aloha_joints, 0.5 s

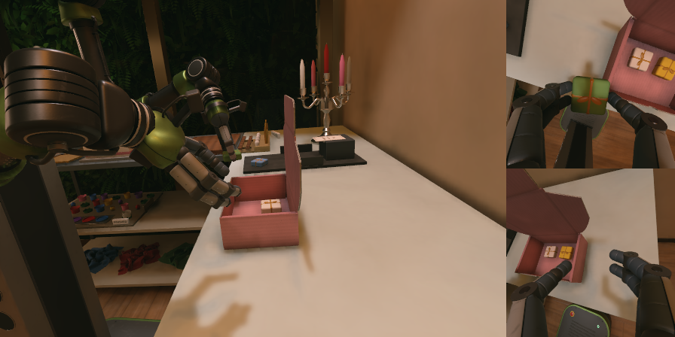R joints 19 2 106 69 -100 58, 557 -196 185, 60 39 -70, 32 -92 -23, 54, tips 0 -36 145, 12 35 146, -12 35 146. L joints -3 -5 118 32 -87 114, 485 153 139, 20 8 -98, 33 -94 -1, 48, tips 0 32 145, 12 -33 147, -12 -35 146. Torso joints 740. Base. Camera 671 -584 331, -16 94 -31, 99 14 -8
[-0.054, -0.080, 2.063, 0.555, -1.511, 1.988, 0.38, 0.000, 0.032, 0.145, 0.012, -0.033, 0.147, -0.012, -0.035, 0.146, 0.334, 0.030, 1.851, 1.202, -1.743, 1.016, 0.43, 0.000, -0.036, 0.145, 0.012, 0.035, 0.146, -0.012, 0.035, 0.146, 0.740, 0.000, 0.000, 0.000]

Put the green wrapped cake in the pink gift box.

[-0.415, 0.182, 1.702, 0.503, -1.355, 2.059, 0.26, 0.000, 0.028, 0.145, 0.012, -0.026, 0.146, -0.012, -0.033, 0.146, 0.335, 0.027, 1.854, 1.202, -1.744, 1.016, 0.43, 0.000, -0.036, 0.145, 0.012, 0.036, 0.146, -0.012, 0.035, 0.147, 0.740, 0.000, 0.000, 0.000]
